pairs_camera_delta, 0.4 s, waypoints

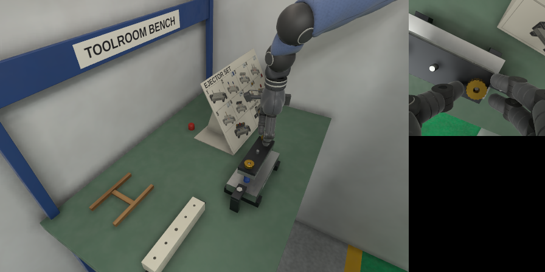R 204 -3 806, 2 78 62, 16 -62 77, 34, tips 0 -29 176, 15 28 178, -15 27 178. Base. Camera 655, -1 -78 -63

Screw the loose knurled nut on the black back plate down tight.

position x=+0 y=+2 z=+1 rotation rx=-0.3 ry=-15.6 rz=-12.5 thumb thumb_x=+0 thumb_y=+0 thumb_z=+0 index index_x=+0 index_y=+0 index_z=-1 middle middle_x=+0 middle_y=+0 middle_z=+0 | base forward=+0 left=+0 turn_left=+0.0
